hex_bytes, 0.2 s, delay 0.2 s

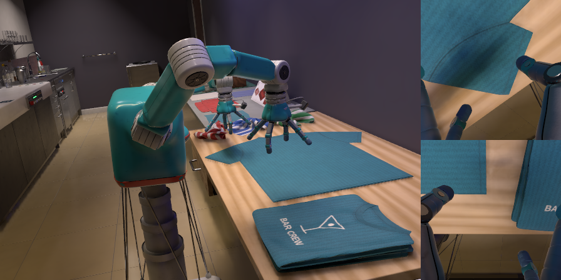R 167 357 1087, -1 100 -1, -56 -1 -83, 106, tips 0 -60 123, 96 0 109, 0 60 123, -96 0 109. L 31 427 1566, 0 100 1, 18 1 -98, 76, tips 0 45 123, 96 0 109, 0 -44 123, -94 0 110. Base. Camera 1357, -3 29 96, 99 11 0

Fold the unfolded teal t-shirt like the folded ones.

82D7C47F77FC80164634580082480C8008008008007C480C8008008007B57A08328008008007618007E4801800800800800819800800800800800800800
